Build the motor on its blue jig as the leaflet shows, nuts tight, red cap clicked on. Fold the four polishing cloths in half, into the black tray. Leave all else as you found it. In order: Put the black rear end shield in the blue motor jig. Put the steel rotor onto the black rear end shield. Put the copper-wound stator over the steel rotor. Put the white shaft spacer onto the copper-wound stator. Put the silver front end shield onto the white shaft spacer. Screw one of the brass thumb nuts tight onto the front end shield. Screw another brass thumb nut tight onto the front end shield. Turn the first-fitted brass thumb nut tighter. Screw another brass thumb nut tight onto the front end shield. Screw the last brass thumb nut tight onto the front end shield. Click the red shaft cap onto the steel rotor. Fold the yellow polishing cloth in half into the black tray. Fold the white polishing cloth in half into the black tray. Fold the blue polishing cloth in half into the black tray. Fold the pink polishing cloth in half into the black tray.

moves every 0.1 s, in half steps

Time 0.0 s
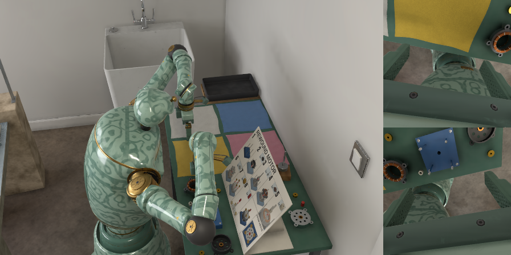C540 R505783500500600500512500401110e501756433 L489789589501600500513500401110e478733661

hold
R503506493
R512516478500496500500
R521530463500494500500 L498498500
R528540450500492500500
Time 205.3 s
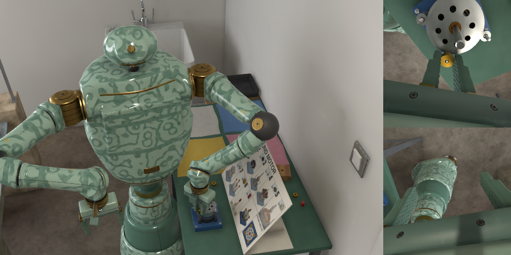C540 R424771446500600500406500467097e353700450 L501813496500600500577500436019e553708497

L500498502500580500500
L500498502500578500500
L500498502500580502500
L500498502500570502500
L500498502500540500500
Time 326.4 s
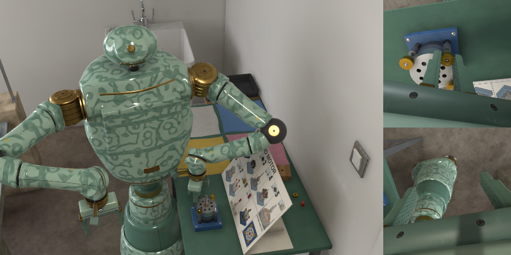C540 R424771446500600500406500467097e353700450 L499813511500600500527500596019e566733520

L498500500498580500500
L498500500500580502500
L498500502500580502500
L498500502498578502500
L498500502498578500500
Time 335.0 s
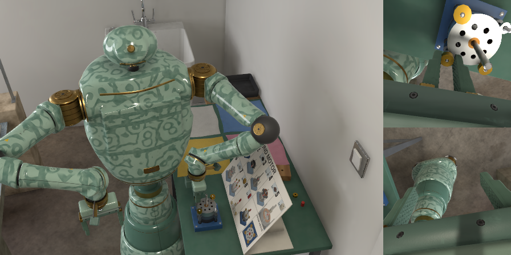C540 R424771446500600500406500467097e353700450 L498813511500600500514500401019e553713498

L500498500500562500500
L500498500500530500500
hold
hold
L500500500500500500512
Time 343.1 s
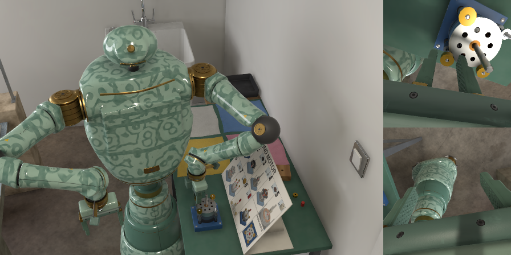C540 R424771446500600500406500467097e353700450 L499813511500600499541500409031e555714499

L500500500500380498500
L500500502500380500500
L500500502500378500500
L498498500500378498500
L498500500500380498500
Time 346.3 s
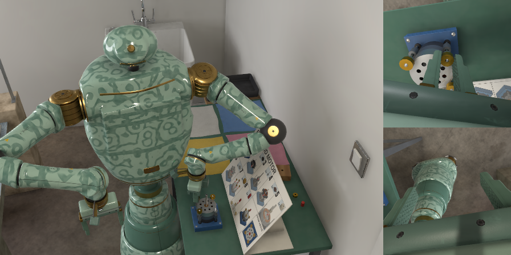C540 R424771446500600500406500467097e353700450 L499813511500600500525500597019e565732519

L500500500500572500500
L500500500500580502500
L500500500500580502500
L500500500498580500500
L500500500498580500500
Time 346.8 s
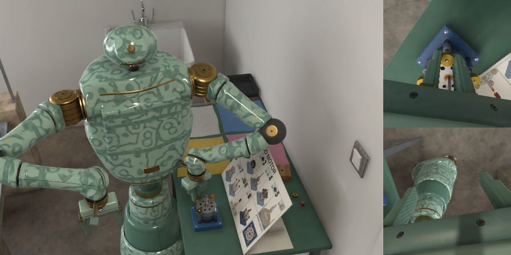C540 R424771446500600500406500467097e353700450 L499813511501600500584499554019e564728514

L500500500498580502500
L500500500500580502500
L500500500500580500500
L500500500498580500500
L500500500498580500500
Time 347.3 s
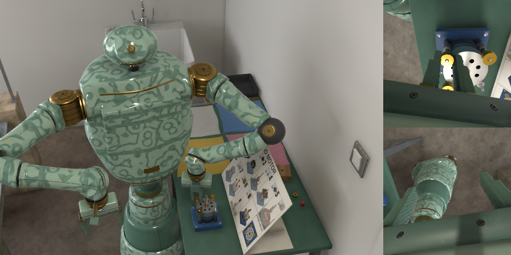C540 R424771446500600500406500467097e353700450 L499813511501600499599499483019e562724509

L500500500500580500500
L500500502500580500500
L500500502500580502500
L502500502500580502500
L502500502500580500500
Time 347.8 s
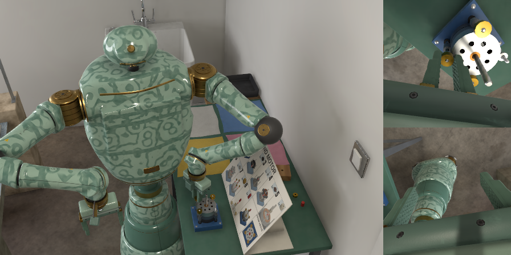C540 R424771446500600500406500467097e353700450 L499813511500600499560499420019e558718503

L502500502500580500500
L500500502500578500500
L500498500500578500500
L500498502500580500500
L500498502500562500500
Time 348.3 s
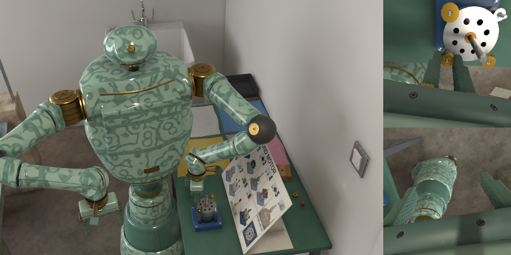C540 R424771446500600500406500467097e353700450 L499813511500600499492499400019e551711496

L500498502500530500500
L500498502500508500500
hold
hold
L500500502500500500512
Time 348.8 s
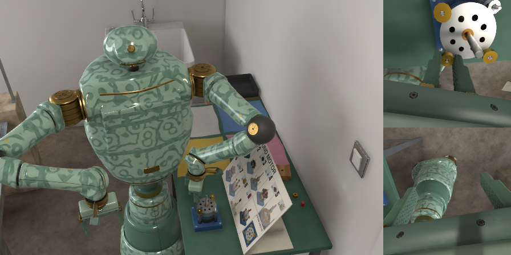C540 R424771446500600500406500467097e353700450 L499813511500600499484499401024e550710495

hold
hold
hold
hold
L500498500500472500500
L500498500500426500500
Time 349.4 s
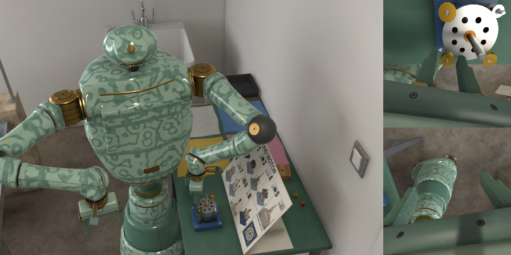C540 R424771446500600500406500467097e353700450 L498813511500600499500499400031e551711496

L500500500500394500500
L500500500500380498500
L500500500500380498500
L500500502500378498500
L500500502500378500500
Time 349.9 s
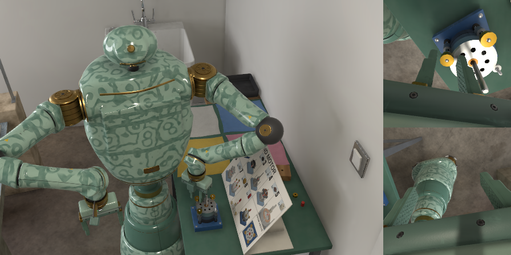C540 R424771446500600500406500467097e353700450 L499813511501600500589499455031e559720505

L498500500500380500500
L498500500500380500500
L500498500500382498500
L500498500500380498500
L500500500500380500500
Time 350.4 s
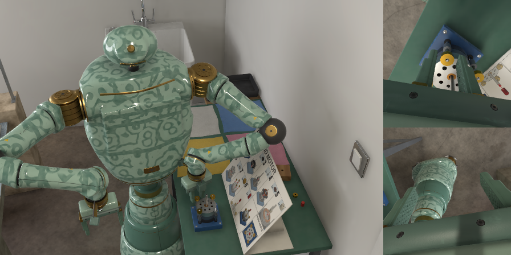C540 R424771446500600500406500467097e353700450 L499813511501600500579500561031e564727513

L500500502500380500500
L498500502502380500500
L498500500502406500500
L500500500500456498500
L500500500500488500500
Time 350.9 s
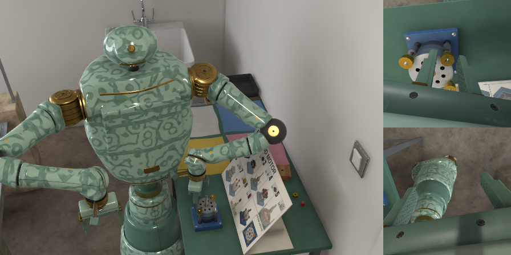C540 R424771446500600500406500467097e353700450 L499813511500600500516500599031e566732519

hold
hold
L498498502
hold
hold
hold
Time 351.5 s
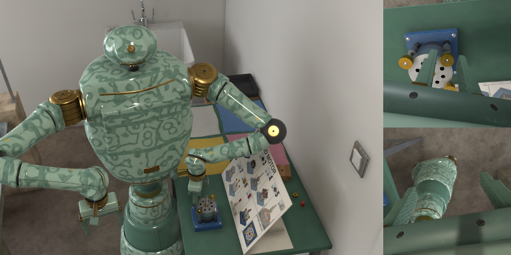C540 R424771446500600500406500467097e353700450 L498813511500600500515500599031e566732519

L502500500500500500493
hold
L500500500500500500493
hold
L498500500498500500493
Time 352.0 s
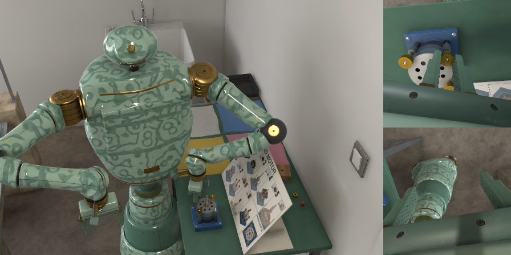C540 R424771446500600500406500467097e353700450 L499813511500600501515499599019e566732519

hold
L500498502500500500500
hold
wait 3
L500498500500518500500
L500498500500550500500
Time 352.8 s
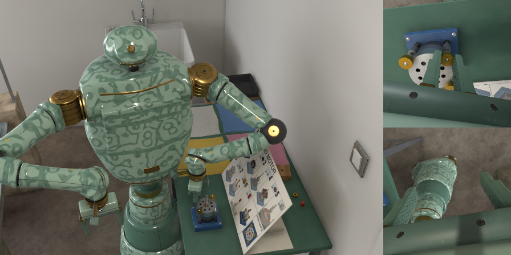C540 R424771446500600500406500467097e353700450 L499813511500600500520500598019e566732519

L500498500500572500500
L500500500500580500500
L500500500498580500500
L500500500498580500500
L500500500500580500500
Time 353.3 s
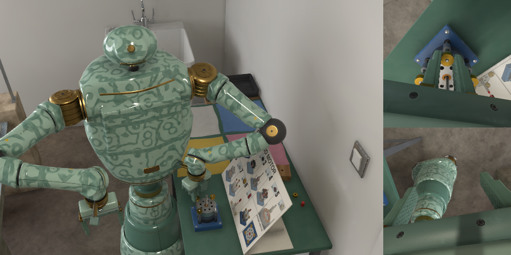C540 R424771446500600500406500467097e353700450 L499813511501600500579499561019e564729514

L500500500500580502500
L500500500500578502500
L500500500498580500500
L500500500498582500500
L500500500500580502500
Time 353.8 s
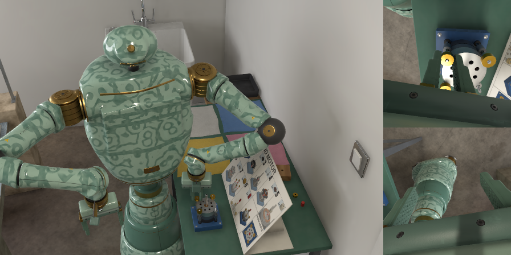C540 R424771446500600500406500467097e353700450 L499813511501600500599499490019e562724509

L500500500500578502500
L500500502500580500500
L500500502500580500500
L500500502500580500500
L500500502500580502500
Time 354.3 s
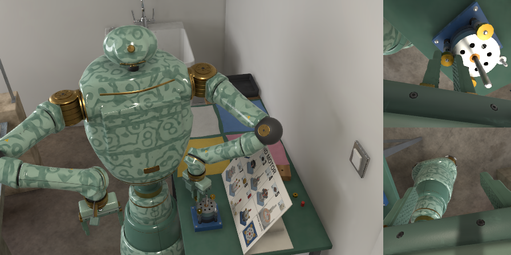C540 R424771446500600500406500467097e353700450 L499813511501600500566499425019e557718503

L500498502500580502500
L500498502500580500500
L500498502500580500500
L500498502500578500500
L500498502500562500500
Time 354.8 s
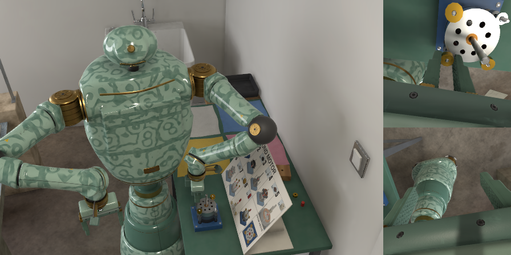C540 R424771446500600500406500467097e353700450 L498813511500600499498499400019e551711496

L500498502500532500500
hold
hold
L500500502500500500512
hold
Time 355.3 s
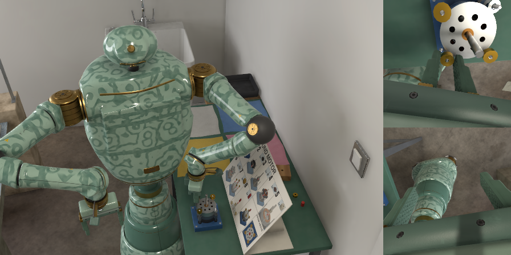C540 R424771446500600500406500467097e353700450 L498813511500600500484500401031e550710495

hold
hold
hold
L500498500500472500500
L500498500500426500500
L500500500500392500500
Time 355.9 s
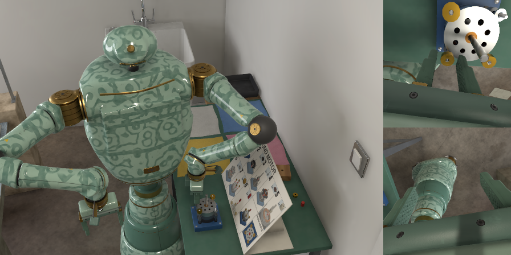C540 R424771446500600500406500467097e353700450 L498813511500600499509499400031e553712497

L502500500500382498500
L500500500500380498500
L498500502500378500500
L500500502500380500500
L500500502500382498500
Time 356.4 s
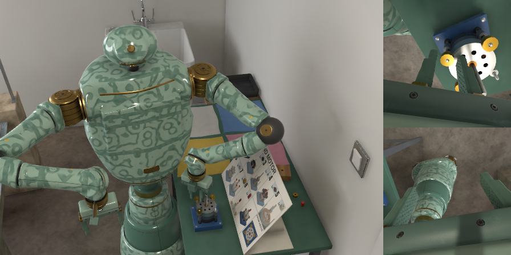C540 R424771446500600500406500467097e353700450 L499813511500600500594500465031e561721507

L498500500500382498500
L498498500500378500500
L500498500500378500500
L500500500500380500500
L500500500502380500500
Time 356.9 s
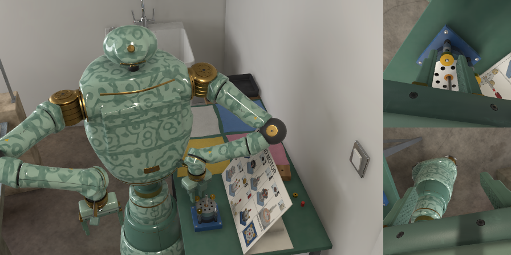C540 R424771446500600500406500467097e353700450 L499813511500600500580500560031e564729515

L500500500502378500500
L500500502500408498500
L498500502500456498500
L498498500500488500500
hold
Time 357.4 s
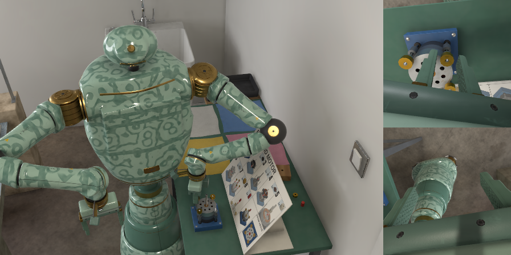C540 R424771446500600500406500467097e353700450 L499813511500600500516500599031e566733519

L500500500
hold
hold
hold
L500500502500500500493
hold
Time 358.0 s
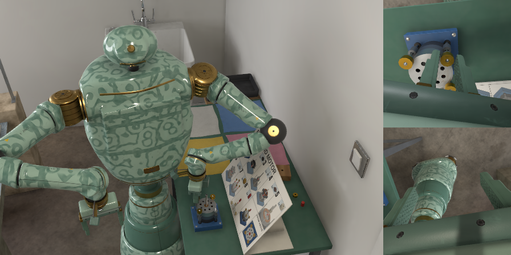C540 R424771446500600500406500467097e353700450 L499813511500600500516500599024e566733519

L500498500500500500493
L500498500
L500498500500500500493
hold
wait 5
L500498500500518500500
